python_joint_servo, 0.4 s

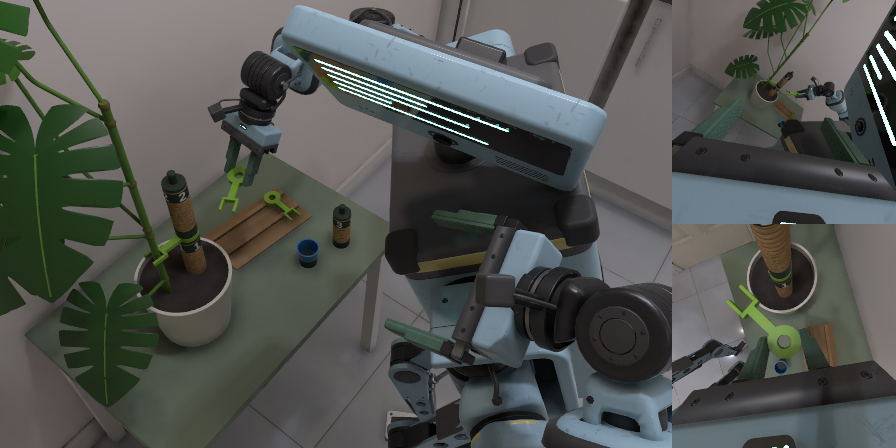R joints 88 60 -61 123 -101 77 7, 471 -217 352, 27 33 -90, 79 -62 1, 43. L joints 91 100 29 135 -35 83 64, 157 256 724, 71 -52 -47, -34 -84 41, 110. Torso joints 433. Base. Camera 224 615 1226, 4 -64 -77, -100 -8 2
right.servo_j([1.539, 1.053, -1.065, 2.144, -1.755, 1.337, 0.116])
right.gripper.move(0.043)
left.servo_j([1.585, 1.746, 0.499, 2.356, -0.611, 1.453, 1.110])
left.gripper.move(0.110)
torso.move(0.433)
base.move(0.000, 0.000, 0.000)

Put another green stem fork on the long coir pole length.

right.servo_j([1.742, 0.840, -1.052, 2.137, -1.797, 1.575, 0.598])
right.gripper.move(0.038)
left.servo_j([1.584, 1.748, 0.500, 2.353, -0.610, 1.453, 1.107])
torso.move(0.432)
